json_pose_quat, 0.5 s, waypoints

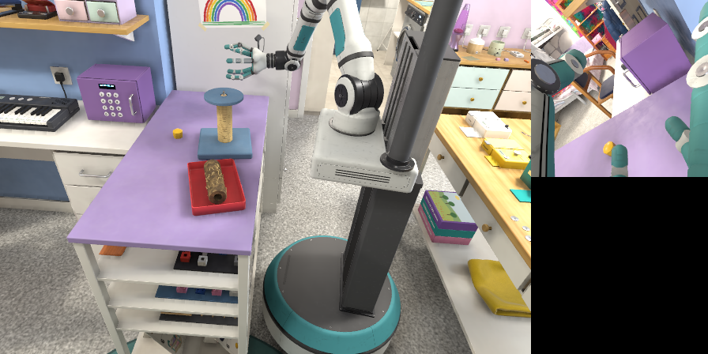R 559 -348 1041, 97 21 -8, -8 3 -100, 98, tips 0 -59 152, 97 -32 142, 33 46 153, -33 46 152, -100 -33 139. Base. Camera 153 1020 1505, 14 -80 -59, -98 -20 4
{"arm": {"position": [0.559, -0.348, 1.041], "rotation": [0.538, -0.561, 0.473, -0.415], "gripper": 0.098, "thumb": [0.000, -0.059, 0.152], "index": [0.097, -0.032, 0.142], "middle": [0.033, 0.046, 0.153], "ring": [-0.033, 0.046, 0.152], "little": [-0.100, -0.033, 0.139]}, "base": [0.000, 0.000, 0.000]}

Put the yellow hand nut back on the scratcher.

{"arm": {"gripper": 0.158, "thumb": [0.000, -0.089, 0.147], "index": [0.086, -0.028, 0.146], "middle": [0.053, 0.073, 0.147], "ring": [-0.053, 0.073, 0.147], "little": [-0.086, -0.028, 0.147]}}
